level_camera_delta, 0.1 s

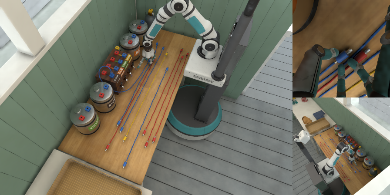R 20 1371 1196, 6 99 9, 85 0 -52, 29, tips 0 -23 146, 113 -37 129, 14 18 147, -13 18 147, -111 -36 131. Base. Camera 1395, 0 86 51, 100 0 0

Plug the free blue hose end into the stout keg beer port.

R495504503500500500501i500500500m500500500r500500500l499500498 B500500500
